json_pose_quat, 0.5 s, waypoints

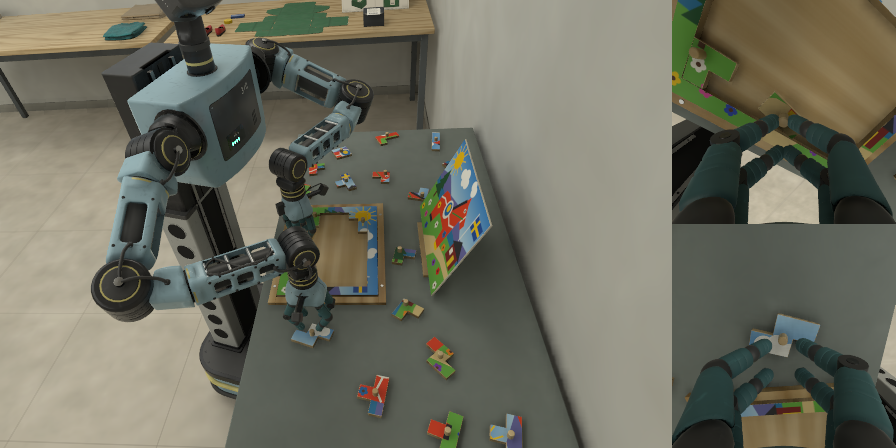R 373 -292 45, 0 0 -100, -98 -18 0, 24, tips 18 -20 131, 19 20 131, -19 20 131, -19 -20 131. L 260 -62 70, 0 1 -100, 74 -68 -1, 6, tips 19 11 131, 19 -12 131, -19 -6 128, -19 6 128. Base. Camera 672 -817 855, -28 69 -67, 95 31 -8
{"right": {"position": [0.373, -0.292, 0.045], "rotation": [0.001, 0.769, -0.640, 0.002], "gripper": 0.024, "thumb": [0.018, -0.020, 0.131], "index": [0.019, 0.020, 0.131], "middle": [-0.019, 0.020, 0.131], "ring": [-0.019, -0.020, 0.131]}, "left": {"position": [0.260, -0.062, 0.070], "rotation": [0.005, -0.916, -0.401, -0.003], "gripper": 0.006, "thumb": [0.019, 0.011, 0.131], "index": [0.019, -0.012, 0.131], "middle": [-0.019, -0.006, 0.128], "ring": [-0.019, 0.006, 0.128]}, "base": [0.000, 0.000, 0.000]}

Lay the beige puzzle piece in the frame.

{"right": {"position": [0.374, -0.292, 0.046], "rotation": [-0.002, 0.768, -0.641, 0.003], "middle": [-0.019, 0.019, 0.131]}, "left": {"position": [0.246, -0.102, 0.046], "rotation": [-0.001, -0.866, -0.501, -0.003], "gripper": 0.000, "thumb": [0.019, 0.001, 0.126], "index": [0.019, 0.007, 0.123], "middle": [-0.019, 0.003, 0.124], "ring": [-0.019, -0.005, 0.123]}}
